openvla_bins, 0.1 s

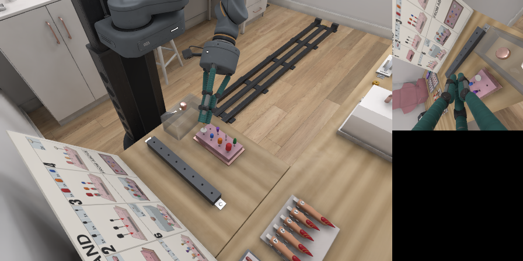R 22 -32 622, -25 97 6, -68 -22 70, 6. Base. Camera 577, -4 -63 -78

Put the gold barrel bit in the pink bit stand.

132 125 137 128 128 127 0 128 128 128
